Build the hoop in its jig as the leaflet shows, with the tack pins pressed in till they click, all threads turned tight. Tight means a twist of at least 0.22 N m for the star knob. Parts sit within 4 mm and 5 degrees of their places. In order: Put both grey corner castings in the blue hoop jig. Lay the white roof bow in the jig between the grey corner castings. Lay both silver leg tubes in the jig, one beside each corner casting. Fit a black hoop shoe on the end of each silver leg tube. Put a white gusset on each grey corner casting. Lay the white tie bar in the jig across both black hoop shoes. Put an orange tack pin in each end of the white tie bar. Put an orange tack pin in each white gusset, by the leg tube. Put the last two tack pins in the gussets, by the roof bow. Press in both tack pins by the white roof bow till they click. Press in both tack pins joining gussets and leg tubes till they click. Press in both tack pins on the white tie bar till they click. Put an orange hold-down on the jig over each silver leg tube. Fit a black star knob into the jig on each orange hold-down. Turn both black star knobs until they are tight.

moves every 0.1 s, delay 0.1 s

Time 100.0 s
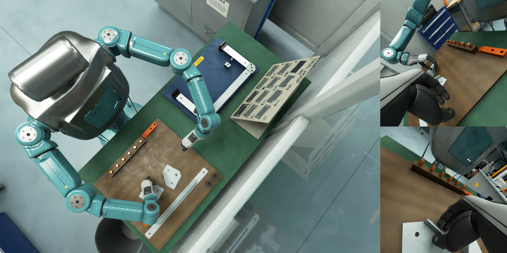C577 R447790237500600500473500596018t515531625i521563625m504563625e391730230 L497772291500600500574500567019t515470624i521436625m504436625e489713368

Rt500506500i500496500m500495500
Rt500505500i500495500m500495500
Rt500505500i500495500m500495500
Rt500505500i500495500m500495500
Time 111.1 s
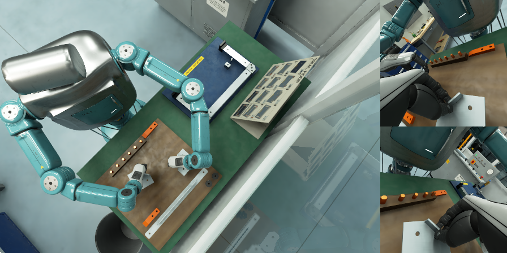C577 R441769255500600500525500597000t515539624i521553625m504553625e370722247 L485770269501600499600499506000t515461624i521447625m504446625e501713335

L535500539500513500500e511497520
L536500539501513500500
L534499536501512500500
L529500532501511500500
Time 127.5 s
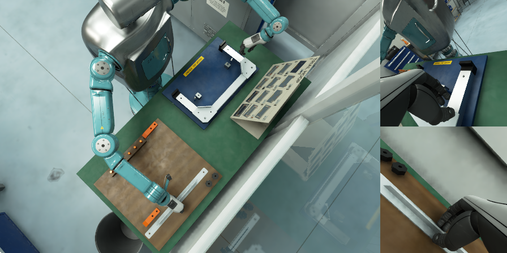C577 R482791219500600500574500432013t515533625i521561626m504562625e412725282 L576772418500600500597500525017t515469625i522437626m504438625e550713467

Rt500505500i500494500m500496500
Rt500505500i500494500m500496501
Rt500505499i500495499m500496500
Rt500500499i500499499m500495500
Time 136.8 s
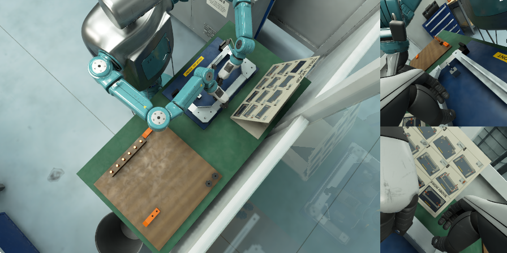C577 R537772345500600501579500438025t515527624i521567625m504567625e466720307 L541772376500600500562500579024t515473625i521433626m504434625e551712463

hold
L500500500
hold
hold
hold
R500500501
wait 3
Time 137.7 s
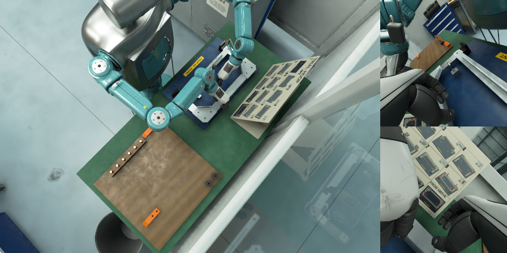C577 R537772344500600500579500438025t515527624i521567625m504567625e466720307 L541772375500600500562500579024t515473625i521433626m504434625e551712462

B499498497
B496491488
B493480474
B489470461
B485462450
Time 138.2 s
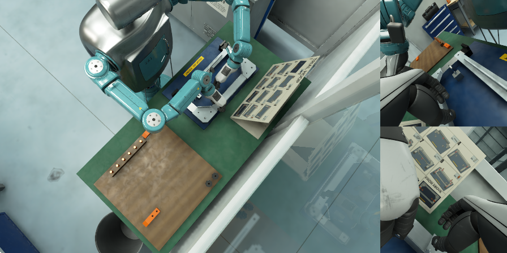C577 R531772338500600500576500435025t515527624i521567625m504567625e458720303 L536772369500600499565501576024t515473625i521433626m504434625e549712455

B481456442
B479451435
B477448430
B476447428
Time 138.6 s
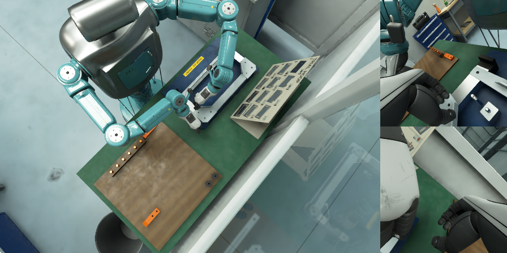C577 R498772310500600500564500423025t515527624i521567625m504567625e420720288 L508772339500600500577500564024t515473625i521433626m504434625e537712422

B477447429
B478449432
B480453437
B482459445
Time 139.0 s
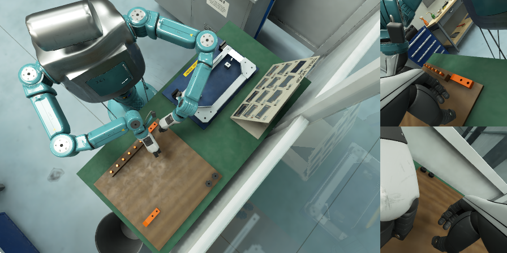C577 R444772281501600500543500410025t515527624i521567625m504567625e358720280 L461772308500600500590500543024t515473625i521433626m504434625e507712377

B486467455
B490475466
B494484479
B498494491
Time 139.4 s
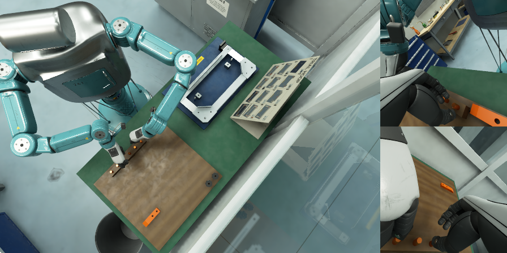C577 R416772273501600500532500405025t515527624i521567625m504567625e336720281 L436772297500600500595500532024t515473625i521433626m504434625e493712364

hold
hold
hold
hold
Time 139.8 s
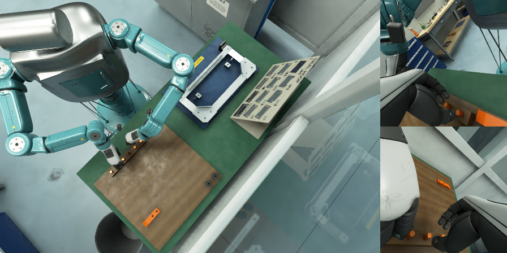C577 R413772272500600500530500405025t515527624i521567625m504567625e333720281 L434772296500600500595500530024t515473625i521433626m504434625e491712362

hold
hold
R503505500 L503505501
R504509501500499500500 L504509501
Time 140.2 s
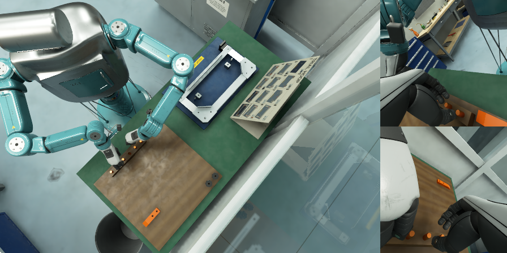C577 R413772272501600500530500405025t515527624i521567625m504567625e333720281 L433772296500600499595500530024t515473625i521433626m504434625e491713362

R503511501 L504511501501499500500
R501510500 L502509500
L500506500500500500500
hold
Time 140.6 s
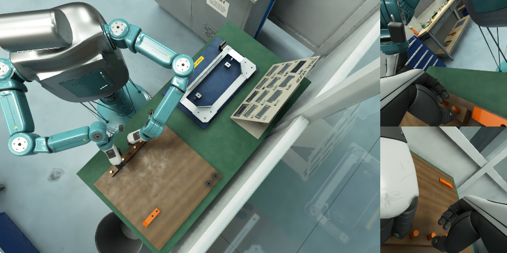C577 R414776272500600500531500405025t515527624i521567625m504567625e334722282 L435776296500600500595500531024t515473625i521433626m504434625e491714362

R500500500
hold
R500501500
R500504500500500501500 L500503500
R500508500 L500508500
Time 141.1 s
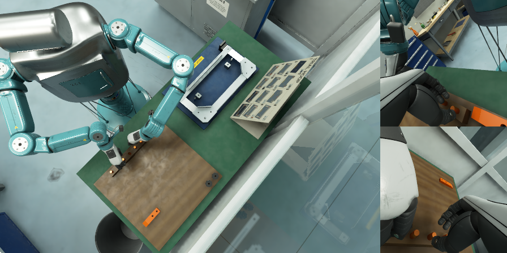C577 R414776272500600500531500405025t515527624i521567625m504567625e334722282 L434776296500600500595500531024t515473625i521433626m504434625e491715362

R500515500 L500515500
R500519501 L500519499
R500517500 L500517500
R500511500 L500510500
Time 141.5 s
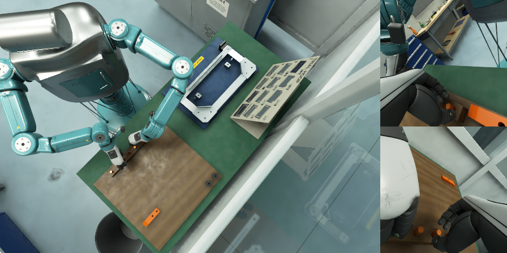C577 R414782272500600500531500405025t515527624i521567625m504567625e334725283 L434782296500600500595500531024t515473625i521433626m504434625e491718362

R500506501 L500505500
hold
hold
Rt500502500i500498500m500497500 Lt500496500i500504500m500503500
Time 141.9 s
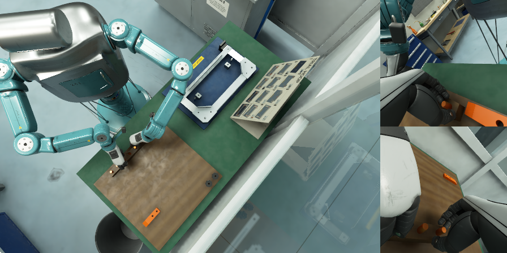C577 R414785272500600500531500405025t515527624i521567625m504567625e334727283 L435785296500600500595500531024t515473625i521433626m504434625e490719361

Rt500504500i500496500m500495500 Lt500494500i500506500m500505500
Rm500495500 Lt500494500i500506500m500505500
Rt500503500i500496500m500495500 Lt500494500i500506500m500506500
Rt500503500i500496500m500495500 Lt500495500i500506500m500506500
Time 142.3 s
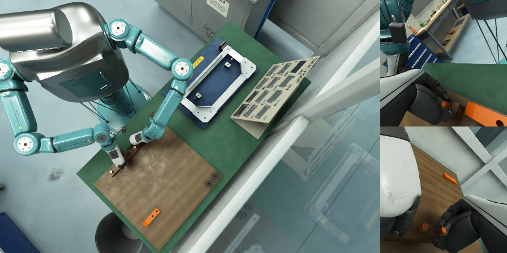C577 R414785272500600500531500405018t515530624i521564625m504563625e334727283 L435785296500600500595500531015t515468625i521439626m504438626e490719361

Ri500496500m500495500 Lt500495500i500506500m500506500
Rt500503500i500496500m500495500 Lt500495500i500507500m500506500
Rt500503500i500496500m500495500 Lt500497499i500503499m500501499
Rt500503500i500496500m500494499 Lt501493497i500504497m500502498
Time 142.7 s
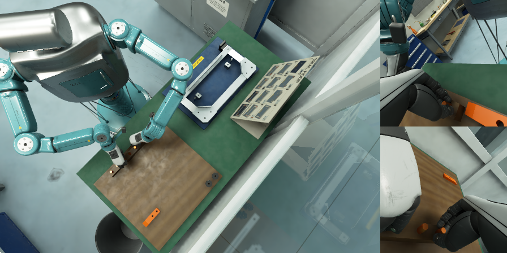C577 R414785272500600500531500405010t515533624i521559625m504557626e334727283 L434785296500600500595500531006t515465625i521444627m504443626e490719361

Rt500499500i500495500m500500499 Lt501492497
R500500500i500495500 Lt501490497i500505498m501504498
Rt500503499i500499499m500498499 Lt500494498i500504499m501504499
Rt501507498i500498498m500496499 Lt500494499
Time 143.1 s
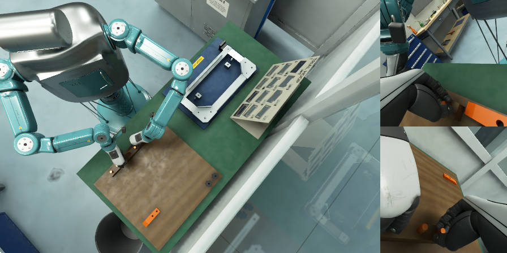C577 R414785272500600500531500405008t515533624i521555626m504556625e334727283 L435785296500600500595500531004t515463624i521445625m504443625e490719361

Rt501506499i500499499
R500499500 L500499500i499504499
R500493500 L500494500
R501485500t500504499e501489497 L501486501t501493498
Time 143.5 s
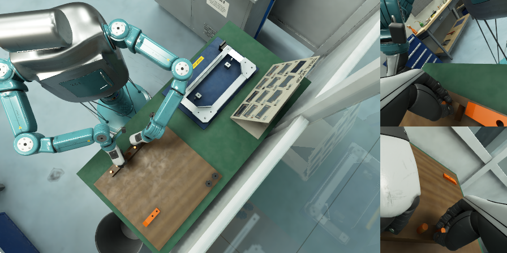C577 R414785272500600500531500405006t516534624i521556625m504555625e334727283 L435785296500600500595500531005t515464625i522445625m504443626e490719361

R502472502500499500500e501482496 L503473502500499500500t501492498e505484505
R503462507500496500500e500479496 L508463504500497500500e508479511
R505461515500492500500 L519461510500492500500e512479521
R509468522500487500500 L531467516500488500500e516484534
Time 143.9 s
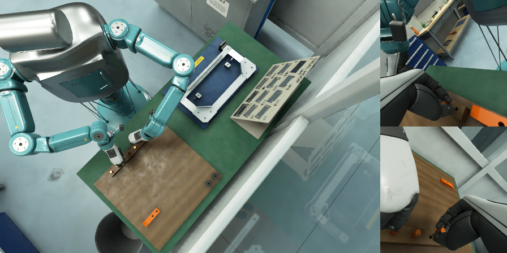C577 R415774273500600500533500406006t516534624i521556625m504555625e334721282 L436774297500600500595500532004t515463625i521445626m504443626e492713364

R513480528500484500500 L541479520500485500500i499505498e516490542
R515491532500482500500 L546490523500483500500t500491497m500505498e514494547
R514497533500480501500 L548497524500482500500
R514499533500480501500 L548500524500481500500
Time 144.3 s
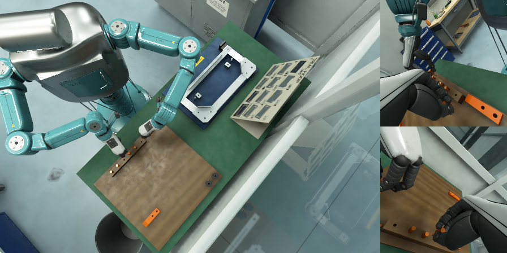C577 R420765285500600500553500415006t516534624i521556625m504555625e336716282 L452764305500600499586500552004t515463625i521445625m504443626e499708381

R514500531500482500500 L548500524501481500500
R512501528501484500500 L549500525501482500500
R508501520501488500500 L549500525500482500500
R505500512500493499500 L549500524500481500500
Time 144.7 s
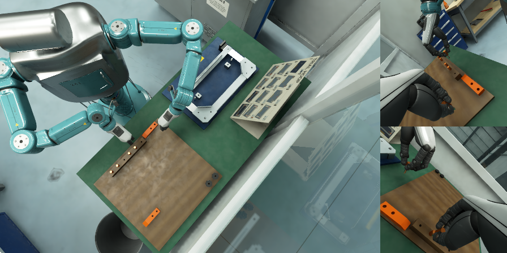C577 R425765298499600499574500433006t516534624i521556625m504555625e340716283 L473764315500600500568500573004t515463625i521445625m504443626e501709401

R502500506500497499500 L549500524500481500500
L548500525501482500500
Rt499504499 L548500525501482500500
L548500524500481499500
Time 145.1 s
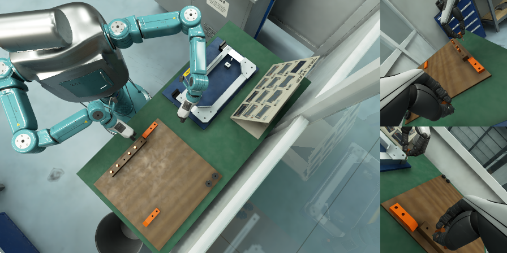C577 R426765302500600500578500438006t516534624i521556625m504555625e341716283 L496764328500600500542500591004t515463625i521445625m504443626e498708419

L546500522500482499500
L541500520500484500500
L530500515500489500500
L519500509500493499500
